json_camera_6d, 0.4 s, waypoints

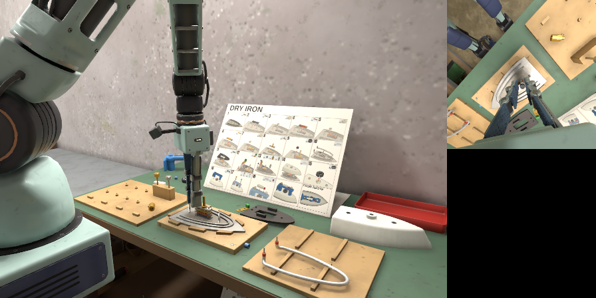R -73 118 778, 2 97 23, -42 -20 88, 19. Base. Camera 1204, -2 -97 -23
{"arm": {"position": [-0.073, 0.118, 0.778], "rotation": [-0.906, 0.116, -0.406, -0.422, -0.202, 0.884], "gripper": 0.019}, "base": [0.000, 0.000, 0.000]}

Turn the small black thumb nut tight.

{"arm": {"position": [-0.072, 0.118, 0.777], "rotation": [-0.857, 0.137, -0.497, -0.515, -0.189, 0.836], "gripper": 0.007}, "base": [0.000, 0.000, 0.000]}
